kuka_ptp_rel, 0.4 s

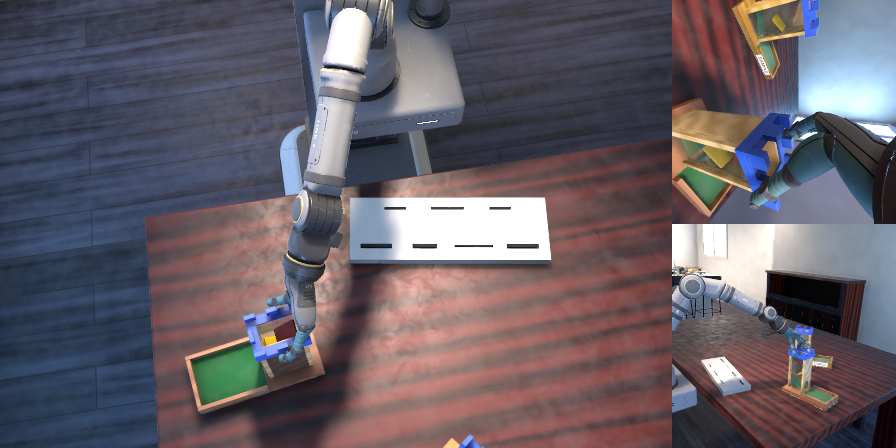R joints 10 26 -10 92 -26 13 -18, 598 -220 206, 12 -62 -78, 98 18 0, 81, tips 13 -8 104, 18 83 106, 3 86 106. Torso joints 504. Base. Camera 936 -139 1398, -39 3 -92, 14 99 -3

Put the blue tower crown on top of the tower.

PTP_REL {A1 0.12, A2 -1.43, A3 0.57, A4 0.14, A5 0.21, A6 1.34, A7 -0.49}
